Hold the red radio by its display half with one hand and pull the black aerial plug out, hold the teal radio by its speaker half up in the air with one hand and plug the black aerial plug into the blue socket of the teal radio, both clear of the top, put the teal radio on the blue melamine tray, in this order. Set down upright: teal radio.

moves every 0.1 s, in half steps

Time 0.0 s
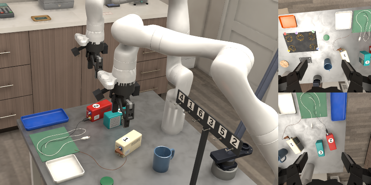C531 R472680589500600500457500590085e546574580 L504670495500600500457500590086e572594455

hold
R500504502 L500500500500488500500
R501508504500498500500 L500500500500472500500
R501518506500494500500 L500500500500458500500
R501530510500492500500 L500500502500450500500
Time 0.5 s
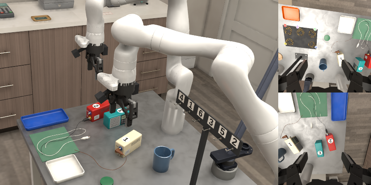C531 R472682590500600500455500589085e545574580 L504670495500600500440500580086e573594456

R502540514500488500500 L500500500500448500500
R501544518500486500500 L500500500500450500500
R503548518500486500500 L500500500500450500500
R503548518500486502500 L500500500500448500500
R503548518500486502500 L500498500500448500500
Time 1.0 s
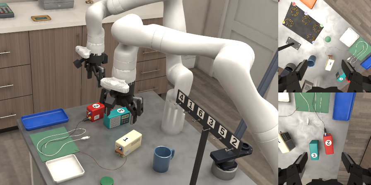C531 R473696595500600500443500582085e539575579 L504670495500600500407500536086e574593459

R503548518500488500500 L500500500500448500500
R503548518500488500500 L500500500500448500500
R500548516500488500500 L500500500500450500500
R500548514500490500500 L500498500500450500500
R501546510500492502500 L500498500500448500500
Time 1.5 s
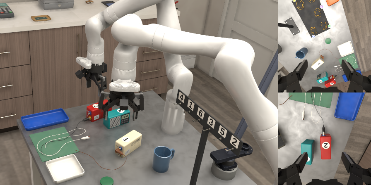C531 R473710600501600500434500575085e530578578 L504670495501600500401501486086e575593461

R501544508 L500500500500448502500
R501544508 L500500500500448500500
R501542506500500500500 L500500500500450500500
R501534504 L500502498500450500500
R500526502 L502500502500454500500
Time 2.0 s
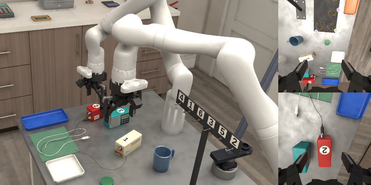C531 R473721601500600500433500574085e521582578 L504670495500600500420500440086e576593464

R500518502 L500500500500462500500
R502508500 L500500500500476500500
L500500500
hold
hold
hold
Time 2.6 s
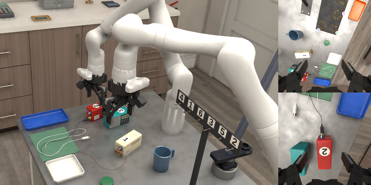C531 R474723601500600500433500574085e520583578 L504670495500600500430500428086e577592465

R500510500500500500483 L500500500500482500500
R500524500 L500500500500464500500
R502542500 L500500500500454500500
R500554500 L500500500500450500500
R500552500 L500500500500448500500
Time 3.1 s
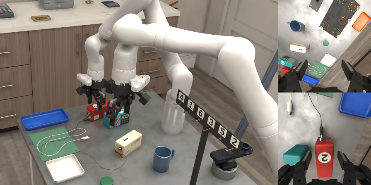C531 R474731601500600500433500574068e512587578 L504670495500600500458500409086e577592466

R500542500 L500500500500450500500
R500526500 L500500502500458500500
R502514500 L500500500500468500500
R498504500 L500500500500482500500
R500502500
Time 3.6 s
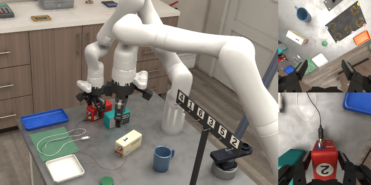C531 R474738601500600500433500574068e507590579 L504670495500600500491500400086e578592468

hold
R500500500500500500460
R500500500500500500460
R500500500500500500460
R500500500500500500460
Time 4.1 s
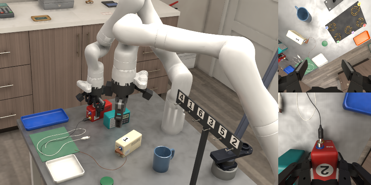C531 R473738601500600500433500574050e507590579 L504670495500600500492500400086e578592468

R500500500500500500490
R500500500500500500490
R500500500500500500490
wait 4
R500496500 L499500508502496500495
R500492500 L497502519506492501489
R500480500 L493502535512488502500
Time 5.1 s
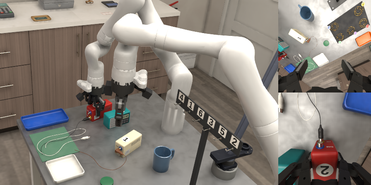C531 R474737601500600500433500574049e507590579 L504671498499600504496504400081e578593468

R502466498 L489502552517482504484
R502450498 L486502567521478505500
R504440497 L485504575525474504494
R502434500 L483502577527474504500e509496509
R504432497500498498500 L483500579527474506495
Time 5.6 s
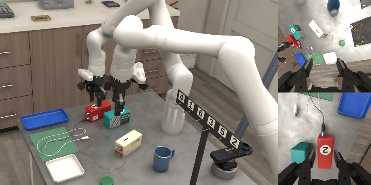C531 R474721601499600500433499574043e520583578 L500671517493597524518525405060e578593470

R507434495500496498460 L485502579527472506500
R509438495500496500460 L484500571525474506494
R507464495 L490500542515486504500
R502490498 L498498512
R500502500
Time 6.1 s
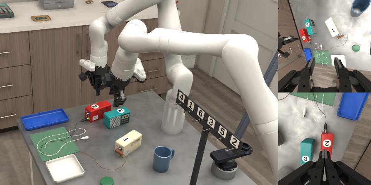C531 R476711600499600500431500573000e531578579 L497672529486592535531538413052e581591471

L500498500
R500500500500500500540 L500500500500500500500
R498504500500500500540
R498510500500502500540
R496522501500502500540
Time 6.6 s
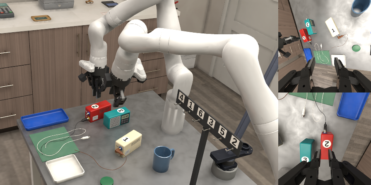C531 R475712600499600500432500573020e530578578 L497672529486592536531538413052e581591471

R492530501500504500540
R492536501500504500528
R490538499500504500500
R492540499500506498500
R492544501
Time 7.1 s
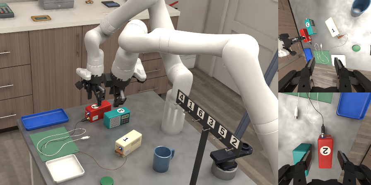C531 R473723600501600500435500576068e520583576 L497672529486592536531538413052e581591471

R496550501500502500500
R498556500
R500552500
R500542500
R500526500
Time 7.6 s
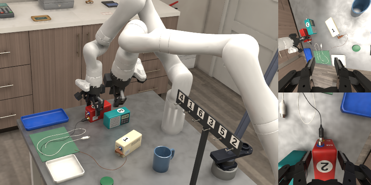C531 R472737600501600500436501577068e508590577 L497672529486592536531538413052e581591471

R500514500
R500506502
R500502500
hold
R498498498500500502460
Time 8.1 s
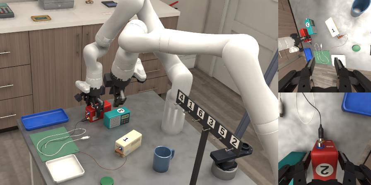C531 R472738600500600500436500577068e506591577 L497672529486592536531538413052e581591471

R500500498500500502460
R500500500500500500460
R500500500500500500460
R502500500500500498490
R502500500500500500490
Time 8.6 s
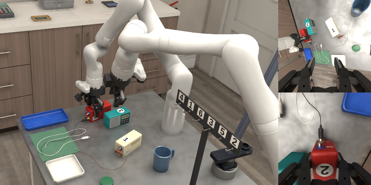C531 R472738600500600500436500577049e506591577 L497672529486592536531538413052e581591471

R500500500500500500490
hold
hold
hold
hold
R500494500 L499500506502498500497
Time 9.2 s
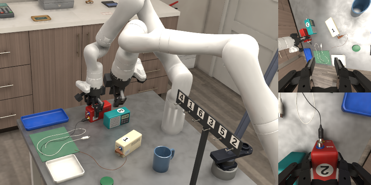C531 R472738600500600500436500577049e507591578 L497672529486592536531539413052e581591471

R500486500 L496500517506494501495
R500464500 L494502531510490503500
R502442498 L490500544515484504497
R504418497 L488500554519480503500
R510406497500498498500 L487502563521478505500
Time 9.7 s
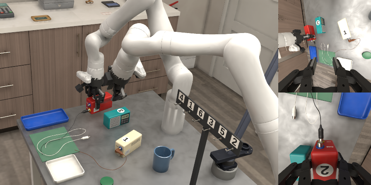C531 R473723599499600500436500576049e517585576 L494672541478587545542550424044e582591472

R513398494500494500500 L487502565521478505500
R519398489502488500500 L487500565521478505495
R528398486502482498500 L485500563523476505500
R534400483500476498500 L485504565523476505497
R536402481500472498500 L485502565521476505500
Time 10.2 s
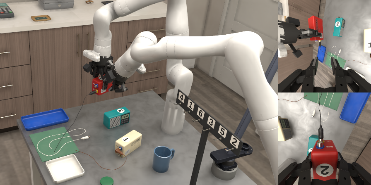C531 R480695596499600499424500565049e544574581 L491673559464575555554565447036e585591477

R535404479502472498500 L487502563521478505500
R534412481502476498500 L488500556521480505500
R530426485500478498500 L489502546517482506500
R521446489500484498500 L493500535513488504500
R511468492500490498500 L497502521506492501500
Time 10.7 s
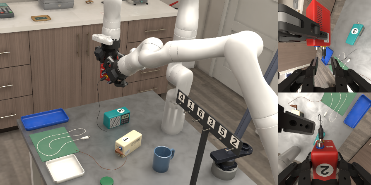C531 R488676592499600500413500550049e563571593 L488673571454566560559573465036e586592482

R505486495 L495502507502496502500
L501500506502500502500
R500498500
hold
hold
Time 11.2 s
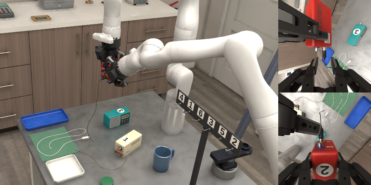C531 R488674591500600499412501548049e564571593 L488673572452564560559574468036e586593483

hold
R500498500502500500500
hold
hold
hold
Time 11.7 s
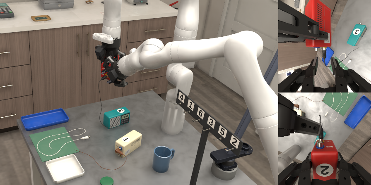C531 R488674591500600500412500548049e564571593 L488673572452564560559574468036e586593483

hold
hold
hold
hold
hold
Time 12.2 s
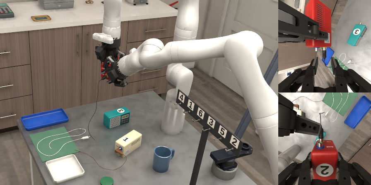C531 R488674591500600500412500548049e563571593 L488673572452564560559574468036e586593483

hold
hold
hold
hold
hold
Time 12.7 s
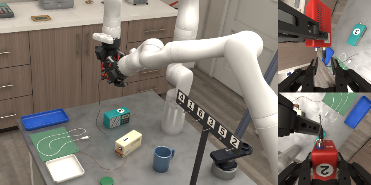C531 R488674591500600500412500548049e563571593 L488673572452564560559574467036e586593483

hold
hold
hold
hold
hold
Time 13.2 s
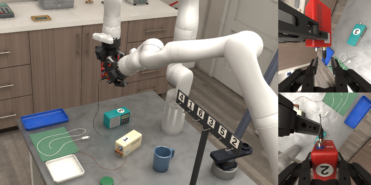C531 R488674591500600500412500548049e563571593 L488673572452564560559574467036e586593483

hold
hold
hold
hold
hold
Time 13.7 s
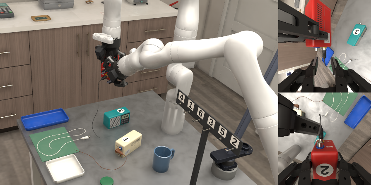C531 R488674591500600500412500548049e564571593 L488673572452564560559574467036e586593483

hold
hold
hold
hold
hold
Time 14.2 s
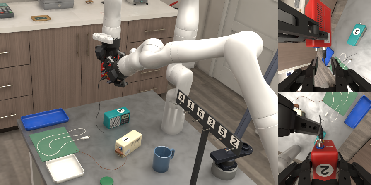C531 R488674591500600500412500548049e563571593 L488673572452564560559574467036e586593483

L497504505
L493510509
L488520518
L483522525
L483524525500498498500
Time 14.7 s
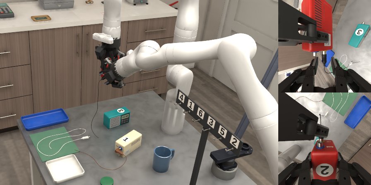C531 R488674591500600500412500548049e564571593 L485678577452565560559574467036e583596486

L485520520
L490512512
L495506505
L497502505
hold
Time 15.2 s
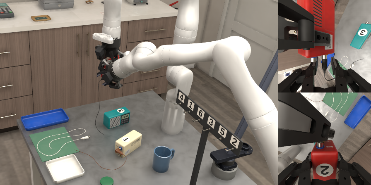C531 R488674591500600500412500548049e564571593 L483680579452565559560573468036e581600490

hold
L502500500500500500464
hold
L500498500
hold
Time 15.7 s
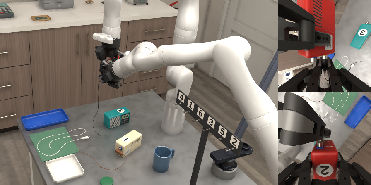C531 R489674591500600500412500548049e563571593 L483680579452565559560573468011e581600490

hold
hold
hold
hold
hold
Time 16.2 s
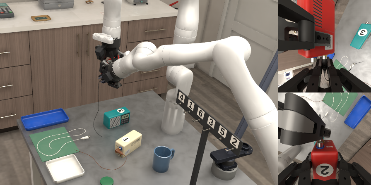C531 R488674591500600500412500548049e563571593 L483680579452565559560573468011e581600490

hold
hold
hold
hold
hold
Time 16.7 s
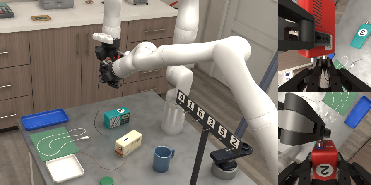C531 R488674591500600500412500548049e563571593 L483680579452565559560573468011e581600490

hold
hold
hold
hold
hold
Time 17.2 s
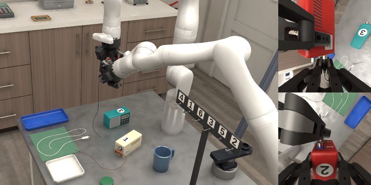C531 R488674591500600500412500548049e563571593 L483680579452565559560573468011e581600490

hold
hold
R500500502 L495500495
R503500504 L490500489
R503500508 L488500486500498502500
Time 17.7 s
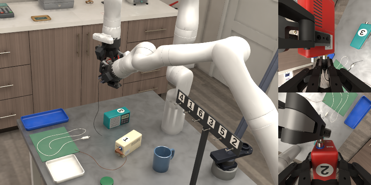C531 R488674591500600500412500548049e564571593 L483680580453565560560574468011e581600489

R505500509504500497500 L483498480
R506500511 L478500475498496502500
R506500511 L473498468498494502500
R508500513504502497500 L470500464498494502500
R508500511 L470498464
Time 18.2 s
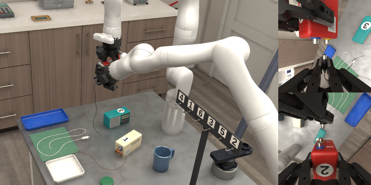C531 R489675593501600501413500549049e564571593 L478680574449564557559574469011e580600488

R500498500 L497498490
R497498494 L503500495500502500500
R495496491500498500500 L501500492500502500500
R495496491498498500500 L503500493502502498500
R497498492 L506500501502504498500
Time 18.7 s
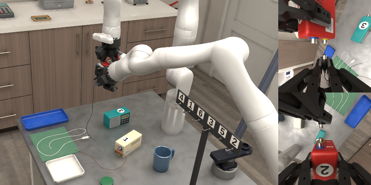C531 R489674592501600500412501548049e563571593 L479680573452564559559574468011e578599485

L501500496
R500498498500500502500
hold
hold
hold
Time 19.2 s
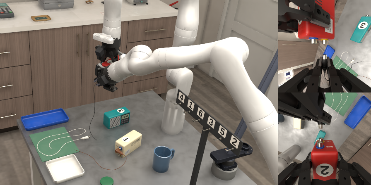C531 R488674591500600500412500548049e564571593 L479680572452564560559574468011e578599484

hold
hold
hold
hold
hold
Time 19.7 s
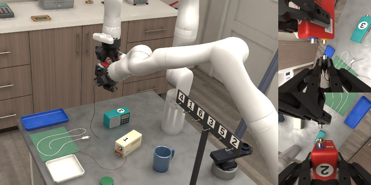C531 R488674591500600500412500548049e564571593 L479680572452564560559574468011e578599484

hold
hold
hold
hold
hold
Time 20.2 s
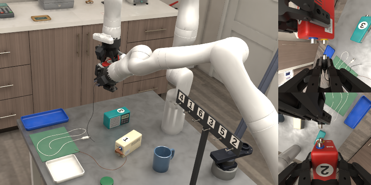C531 R488674591500600500412500548049e564571593 L479680572452564560559574468011e578599484

hold
hold
hold
R496510503500502500500
R491526505500506500500
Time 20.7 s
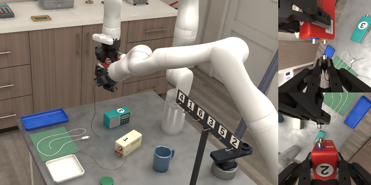C531 R488676592500600500413500549049e563571593 L479680572452564560559574468011e578599484

R482548513500514498500
R474568516500518500500
R471584520500522500500
R467590523500524502500
R467592523500524502500
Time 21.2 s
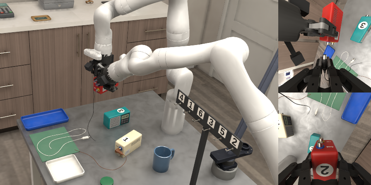C531 R480698597501600500424501565049e546573582 L479680572452564560559574468011e578599484

R469592523502522502500
R474594518502518500500
R478596515500512500500
R485594510500508502500
R491588505
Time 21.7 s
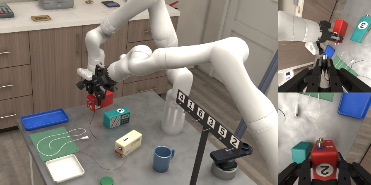C531 R474722601501600500433500574049e519583576 L479680572452564560559574468011e578599484

R496574503
R498558502
R500538500
R500524500
R500512500
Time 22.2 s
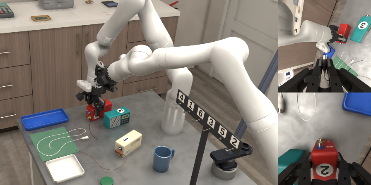C531 R473738601500600500433500574049e507590577 L479680572452564560559574468011e578599484

R502506500500500498519
hold
R500500500500500500500
hold
hold
